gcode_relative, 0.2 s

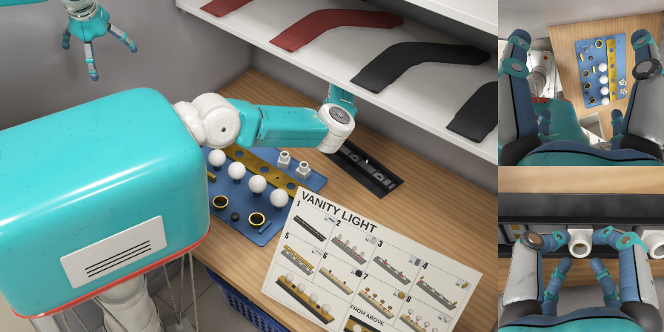R 172 -770 60, -1 1 -100, 81 -58 -1, 38, tips 0 -26 123, 26 0 123, 0 26 124, -25 0 124. L 272 -140 510, 32 -19 -93, 78 -50 37, 126, tips 0 73 123, 73 0 123, 0 -73 123, -73 0 123. Base. Camera -698 70 1157, 58 -36 -73, -51 -86 2

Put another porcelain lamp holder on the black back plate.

T1 G91 G1 X-3.1 Y16.5 Z12.9 A-1.0 B-0.8 C3.3 S38.4
